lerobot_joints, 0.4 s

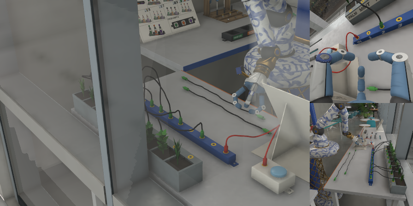R joints -3 41 35 141 28 -57 131, 480 232 123, 76 25 -60, -41 -53 -74, 35, tips 0 -25 132, 22 13 132, -22 13 133. Torso joints 577. Base. Camera 1644 1354 1013, -50 -73 -47, -81 59 -5
{"j1.pos": -3.3, "j2.pos": 40.9, "j3.pos": 35.2, "j4.pos": 140.6, "j5.pos": 28.3, "j6.pos": -56.8, "j7.pos": 130.6, "grip.pos": 25, "thumb_x.pos": 0.0, "thumb_y.pos": -25.5, "thumb_z.pos": 132.4, "index_x.pos": 22.5, "index_y.pos": 12.6, "index_z.pos": 132.3, "middle_x.pos": -22.2, "middle_y.pos": 12.5, "middle_z.pos": 132.7, "t1.pos": 576.7, "forward.pos": 0.0, "left.pos": 0.0, "turn_left.pos": 0.0}

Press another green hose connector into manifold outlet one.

{"j1.pos": -1.4, "j2.pos": 33.7, "j3.pos": 36.9, "j4.pos": 135.3, "j5.pos": 60.0, "j6.pos": -25.2, "j7.pos": 129.1, "grip.pos": 25, "thumb_x.pos": 0.0, "thumb_y.pos": -25.5, "thumb_z.pos": 132.4, "index_x.pos": 22.6, "index_y.pos": 12.6, "index_z.pos": 132.2, "middle_x.pos": -23.0, "middle_y.pos": 12.7, "middle_z.pos": 132.7, "t1.pos": 576.6, "forward.pos": 0.1, "left.pos": 0.1, "turn_left.pos": 0.0}
